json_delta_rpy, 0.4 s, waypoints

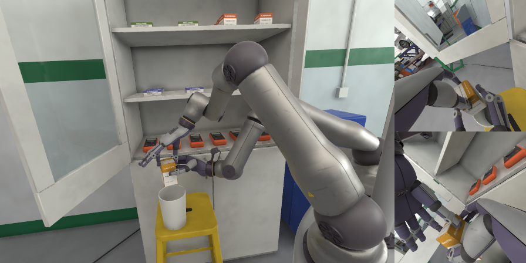R 568 267 918, 39 92 -8, 92 -40 -1, 67, tips 17 8 137, 26 92 138, 6 92 138, -15 91 134. L 554 264 951, -1 0 -100, -41 -91 0, 83, tips 27 -38 140, 27 -104 138, 6 -170 111, -22 -160 106. Camera -11 627 1264, 72 -64 -28, -68 -73 -5

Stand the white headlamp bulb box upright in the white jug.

{"right": {"position": {"x": 0.0, "y": 0.0, "z": -0.2}, "grip": 0.86, "thumb": {"thumb_x": 0.0, "thumb_y": -10.7, "thumb_z": 0.0}, "index": {"index_x": 1.0, "index_y": 12.5, "index_z": 0.0}, "middle": {"middle_x": 0.0, "middle_y": 13.6, "middle_z": 0.3}, "ring": {"ring_x": -0.8, "ring_y": 13.6, "ring_z": 0.0}}, "left": {"position": {"x": -0.1, "y": -0.1, "z": 0.3}, "grip": 0.64, "thumb": {"thumb_x": 1.4, "thumb_y": -9.6, "thumb_z": -1.7}, "index": {"index_x": -0.2, "index_y": 7.2, "index_z": 0.8}, "middle": {"middle_x": 0.0, "middle_y": 0.0, "middle_z": 0.1}, "ring": {"ring_x": 0.4, "ring_y": 0.4, "ring_z": 0.0}}}
